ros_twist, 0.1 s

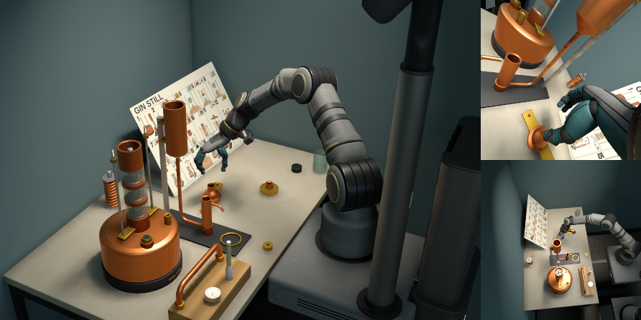R 536 -214 872, -2 1 -100, 82 57 -1, 46, tips 12 10 105, 18 69 105, 3 69 105. Base. Camera -235 1093 1841, 39 -75 -53, -89 -46 0

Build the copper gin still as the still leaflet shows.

twist: {linear: {x: 0.046, y: -0.051, z: -0.124}, angular: {x: 0.01, y: -0.03, z: -0.02}}
gripper: {position: 0.046}
thumb: {thumb_x: 0.000, thumb_y: 0.000, thumb_z: 0.000}
index: {index_x: 0.000, index_y: 0.000, index_z: 0.000}
middle: {middle_x: 0.000, middle_y: 0.000, middle_z: 0.000}
cmd_vel: {linear: {x: 0.000, y: 0.000}, angular: {z: 0.00}}
